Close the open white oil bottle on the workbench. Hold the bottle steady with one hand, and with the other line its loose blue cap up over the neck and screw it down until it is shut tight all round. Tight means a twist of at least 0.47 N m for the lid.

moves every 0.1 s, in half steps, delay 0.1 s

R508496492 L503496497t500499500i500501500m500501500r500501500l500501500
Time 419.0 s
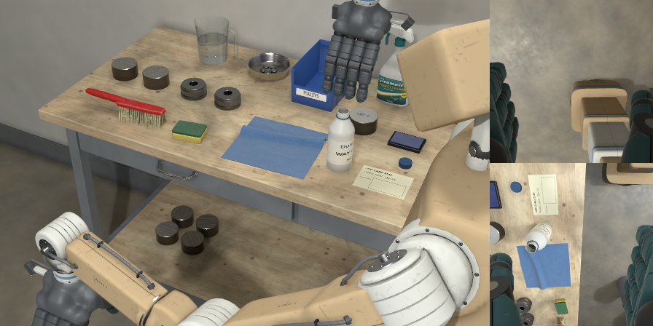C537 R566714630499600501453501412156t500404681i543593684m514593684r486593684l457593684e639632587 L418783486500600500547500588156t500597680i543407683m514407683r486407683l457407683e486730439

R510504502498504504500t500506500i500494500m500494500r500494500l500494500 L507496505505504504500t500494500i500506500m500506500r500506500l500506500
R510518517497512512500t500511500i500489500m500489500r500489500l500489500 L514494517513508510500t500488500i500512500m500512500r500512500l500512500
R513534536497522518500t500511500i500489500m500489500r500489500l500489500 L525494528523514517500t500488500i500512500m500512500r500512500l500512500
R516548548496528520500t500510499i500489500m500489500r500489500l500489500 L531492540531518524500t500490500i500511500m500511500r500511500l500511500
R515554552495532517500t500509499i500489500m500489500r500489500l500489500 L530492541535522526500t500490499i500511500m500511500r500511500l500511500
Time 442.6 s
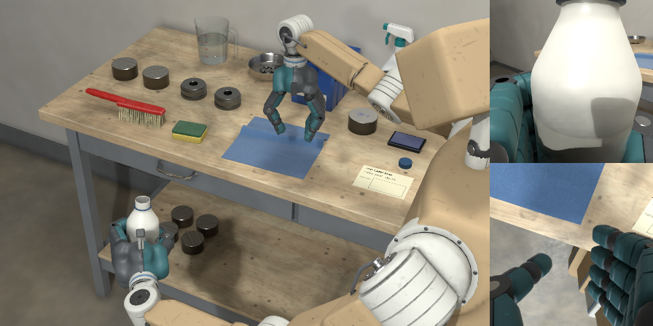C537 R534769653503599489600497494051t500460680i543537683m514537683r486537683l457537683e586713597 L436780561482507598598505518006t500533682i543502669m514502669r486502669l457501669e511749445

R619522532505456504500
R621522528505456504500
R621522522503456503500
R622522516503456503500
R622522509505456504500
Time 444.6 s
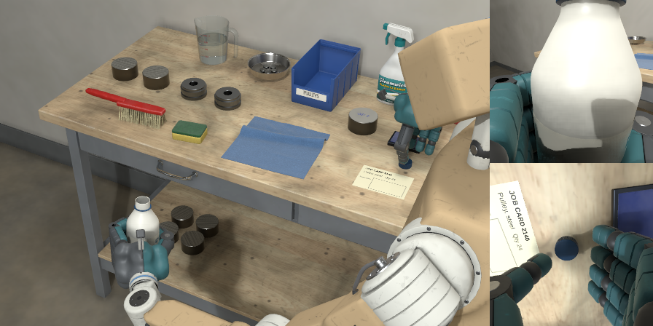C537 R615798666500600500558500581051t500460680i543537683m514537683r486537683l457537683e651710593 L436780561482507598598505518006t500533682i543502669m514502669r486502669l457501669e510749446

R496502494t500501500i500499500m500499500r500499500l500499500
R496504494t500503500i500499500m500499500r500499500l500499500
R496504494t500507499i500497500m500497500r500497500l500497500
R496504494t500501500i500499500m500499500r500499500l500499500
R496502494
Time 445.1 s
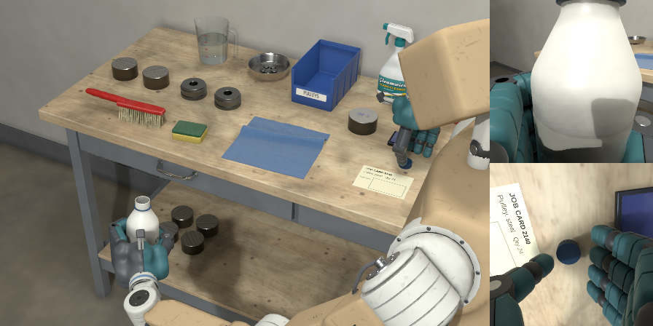C537 R613800666500600500559500581045t500464680i543534683m514534683r486534683l457534683e650711593 L436780561482507598598505518006t500533682i543502669m514502669r486502669l457501669e510749446

R496504494
R499504493
R501506494
R502506496
R502506496
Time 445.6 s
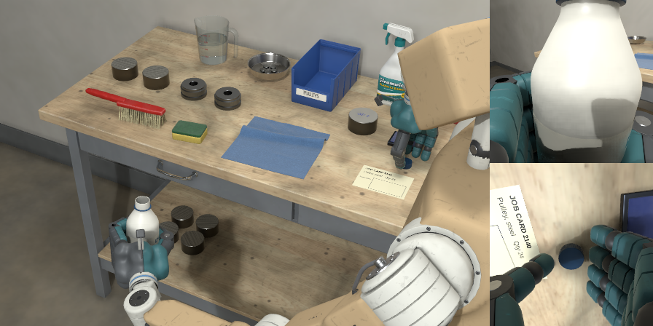C537 R613803665500600500559500581046t500463680i543535683m514535683r486535683l457535683e649713592 L436780561482507598598505518006t500533682i543502669m514502669r486502669l457501669e510749446

R502504496
R502504496
R502504496
R502506496
R502506496
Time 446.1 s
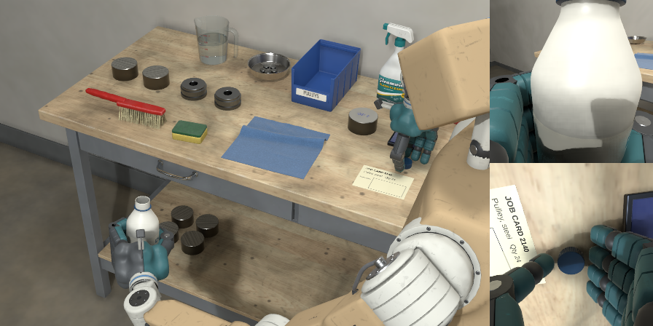C537 R612805666500600500559500581046t500463680i543535683m514535683r486535683l457535683e648716592 L436780561482507598598505518006t500533682i543502669m514502669r486502669l457501669e510749446

R501496494 L502494494500500500500
R502494494t500499501
hold
hold
R502496494 L502494496
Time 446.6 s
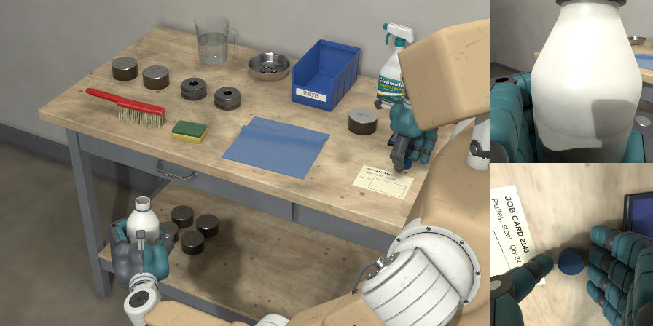C537 R612805666500600500559500581047t500462680i543535683m514535683r486535683l457535683e648716592 L436780560482506598598505518006t500533682i543502669m514502669r486502669l457501669e510749446

hold
Rt500502500i500499500m500499500r500499500l500499500
Rt500507500i500493500m500493500r500493500l500493500
R502496496501500498500t500512500i500488500m500488500r500488500l500488500
Rt500512500i500488500m500488500r500488500l500488500
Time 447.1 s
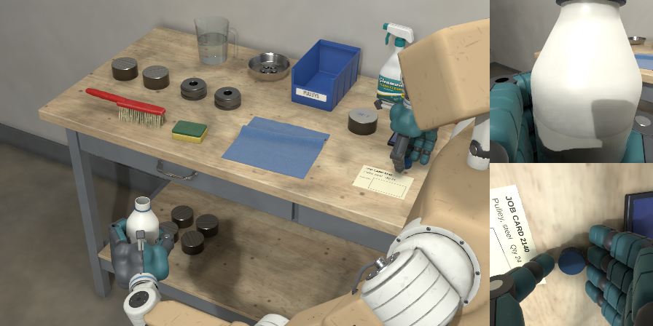C537 R612805665500600500559500581041t500464680i543531683m514531683r486531683l457531683e648716592 L436780560482506598598505518006t500533682i543502669m514502669r486502669l457501669e510748446

Rt500512500i500489500m500489500r500489500l500489500
Rt500501499i500501500m500501500r500501500l500501500
R503498497t500504498i500501499m500502499r500502499l500502499
Rt500507497m500501499r500501499l500500499
Ri500499499m500499499r500499499
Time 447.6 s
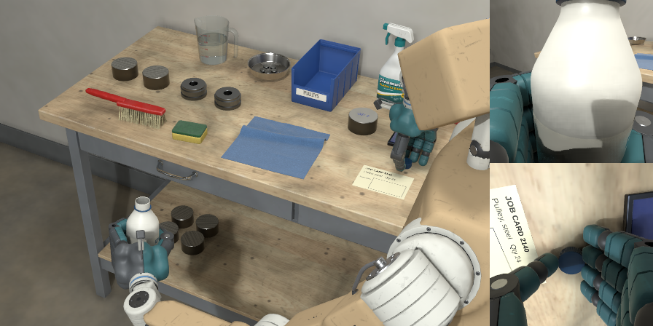C537 R612805666500600500559500581031t500469681i543526684m514526684r486526684l457526684e647716592 L436780560482506598598505518006t500533682i543502669m514502669r486502669l457501669e510748446

R502478494t500507498i500497499m500496499r500496499l500497499
R500456496
R482436497500496500500
R459430495499492502500
R426436499499486502500
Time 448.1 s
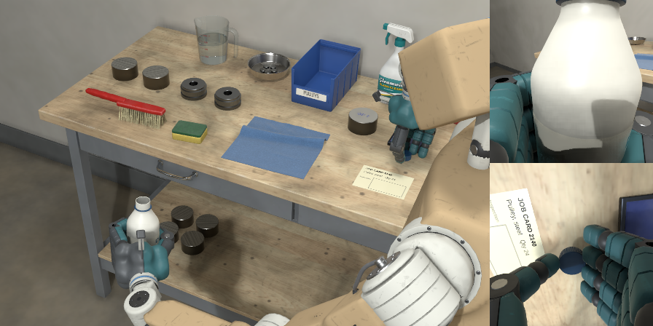C537 R610797665500600500557499582029t500471680i543525683m514525683r486525683l457525683e650711593 L436780560482506598598505518006t500533682i543502669m514502669r486502669l457501669e510749446

R399450498499480502500
R382460495499476502500
R381462492499476502500
R383460489499478502500
R385460483499478502500
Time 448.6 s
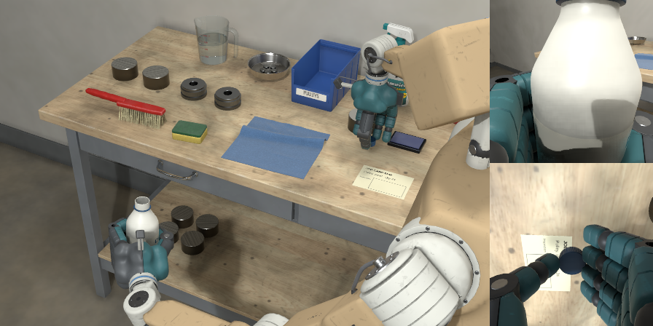C537 R581785665499600499540501592029t500471680i543525683m514525683r486525683l457525683e635714598 L436781561482506598598505518006t500533682i543502669m514502669r486502669l457501669e510748446

R386460477499476502500
R386460472499476502500
R386460466499476502500
R386462462499478502500
R387462458501478503500
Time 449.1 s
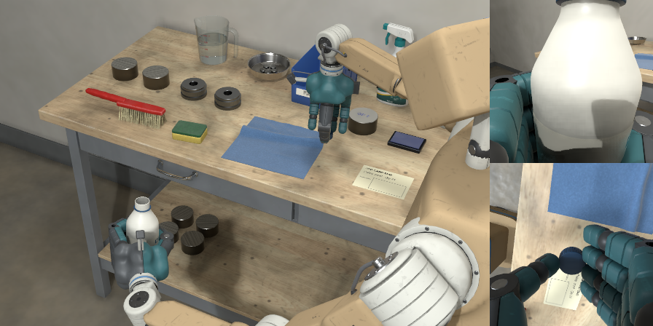C537 R550775659498600498519502598029t500471680i543525683m514525683r486525683l457525683e611718599 L436780560481506598598505518006t500533682i543502669m514502669r486502669l457501669e510749446

R390460452501478503500
R394460448499478502500
R396462444499478502500
R397464440499478502500
R401462437498478504500
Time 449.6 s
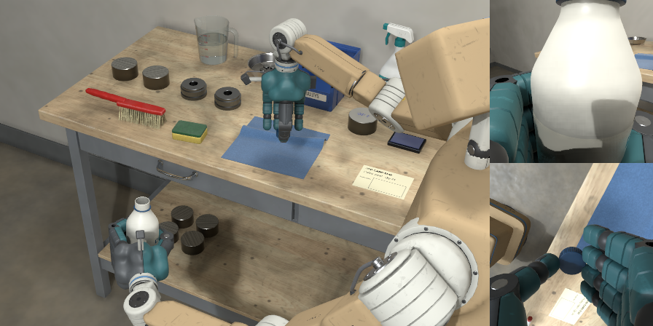C537 R520766647497600497499503600029t500471680i543525683m514525683r486525683l457525683e587718595 L436780560482506598598505518006t500533682i543502669m514502669r486502669l457501669e510749446

R403462432498478504500
R405462426499478502500
R410462422499478502500
R411460418501478503500
R416460418501480503500
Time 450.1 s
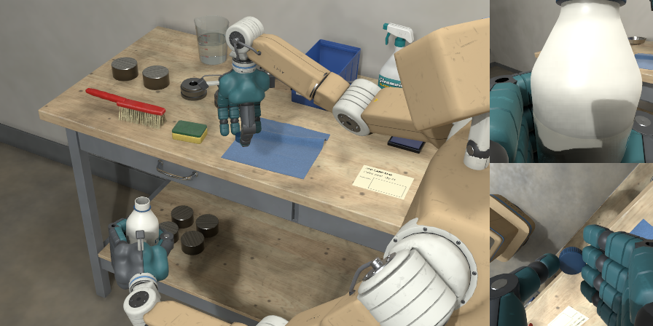C537 R494757629497600495478504597029t500471680i543525683m514525683r486525683l457525683e565714587 L436781561482506598598505518006t500533682i543502669m514502669r486502669l457501669e511749446

R419456415499480502500
R424452413498480504500
R427450407498478504500
R432450405499480502500
R433448403499480502500
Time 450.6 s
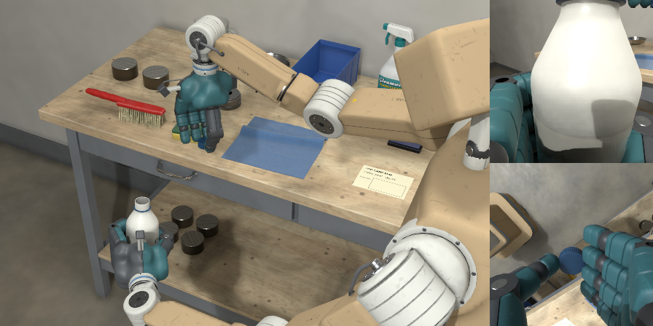C537 R472746606496600494459504591029t500471680i543525683m514525683r486525683l457525683e548707575 L436781561482506598598505518006t500533682i543502669m514502669r486502669l457501669e511749446

R436452401499480502500
R440458396497480501500
R446466394499478502500
R448470388498478504500
R454478389498480504500
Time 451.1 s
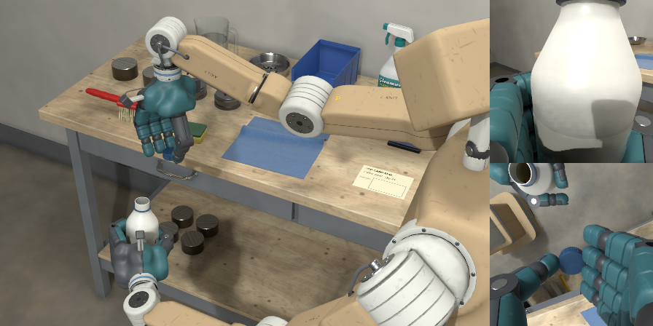C537 R454735580497600493442504582029t500471680i543525683m514525683r486525683l457525683e534697561 L436781560482506598598505518006t500533682i543502669m514502669r486502669l457501669e511749446

R459482393499480502500
R468488408499484502500
R474488423498486504500
R487492444499490502500
R494492463499494502500
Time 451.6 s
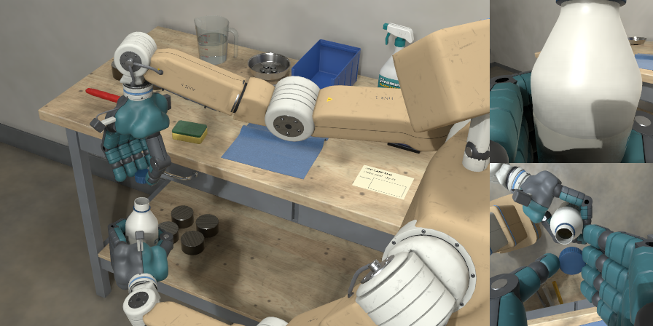C537 R442732556497600492430504571029t500471680i543525683m514525683r486525683l457525683e526688546 L435780560482506598598505518006t500533682i543502669m514502669r486502669l457501669e511749446

R502496479
hold
hold
hold
R516512494
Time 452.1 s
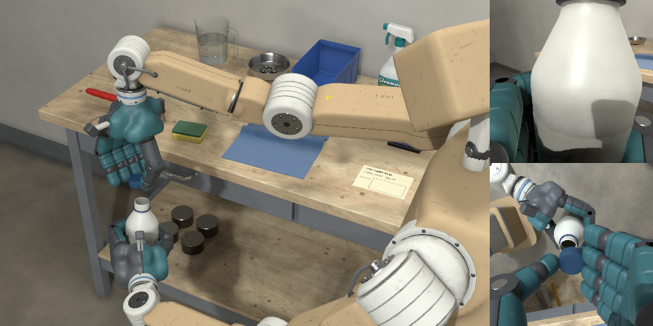C537 R441732552497600491429504570029t500471680i543525683m514525683r486525683l457525683e524685543 L436781560482506598598505518006t500533682i543502669m514502669r486502669l457501669e511749446

R519526491t500504499
R520532489
R517524492
R513520495
R511516496t500503500m500497499r500497499
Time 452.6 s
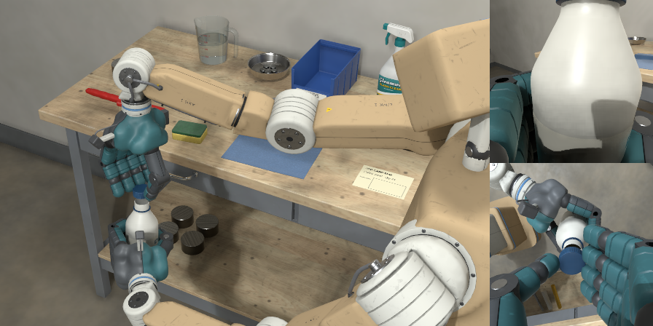C537 R442739551496600491429504570029t500470680i543525683m514525683r486525683l457525683e526694543 L436781560482506598598505518006t500533682i543502669m514502669r486502669l457501669e511749446

R509512495i500498500l500498500
R508508497500498500500
R508506497
R508504497
R509504495
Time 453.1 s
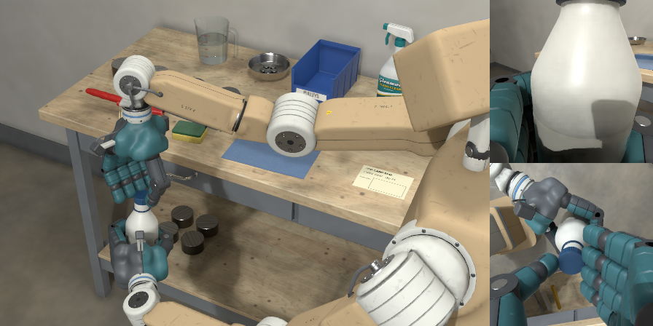C537 R442742551497600491429504570030t500469681i543525683m514525683r486525683l457525683e526695543 L435780560482506598598505518006t500533682i543502669m514502669r486502669l457501669e511749446

R509506495
R511508496t500505499
R511510496
R511512496
R508512497
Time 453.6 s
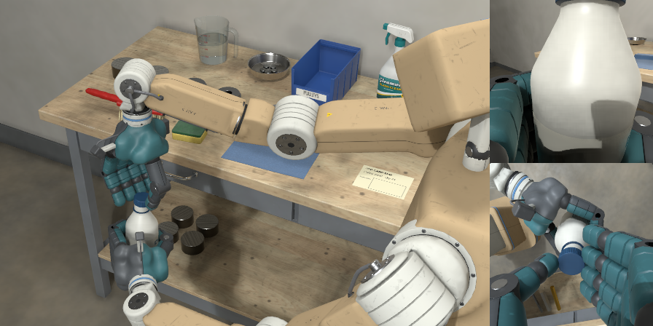C537 R442744550497600491428504570030t500469681i543525683m514525683r486525683l457525683e526697542 L436781560482506598598505518006t500533682i543502669m514502669r486501669l457501669e511749446

hold
R510506498
L507486499
hold
hold
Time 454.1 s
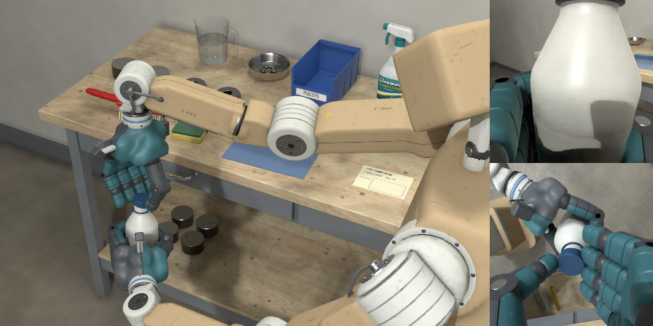C537 R442745550496600491428504570030t500469681i543524683m514524683r486524683l457524683e526697542 L436781560482506598598504518006t500533682i543501669m514502669r486501669l457501669e511749446

R512498498 L504486500
R512492497 L503486499498500504500
R512488498 L498488499499500508500
R509488500 L494490498497500512500
R507488499 L490490498497500516500
